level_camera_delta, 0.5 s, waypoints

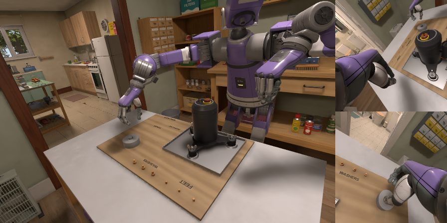R -190 306 657, 1 100 1, -78 1 -62, 39, tips 15 20 124, 24 74 125, 6 74 125, -10 40 66. L 269 204 472, 0 100 0, 95 0 30, 0, tips 15 -38 124, 16 -56 126, 6 -43 74, -10 -40 66. Base. Camera 454, -5 40 92, 99 13 0

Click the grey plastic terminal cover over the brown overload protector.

R456562532500512500501t500500500r500499500 L500500500t500500500i500500500m500500500r500500500 B500500500
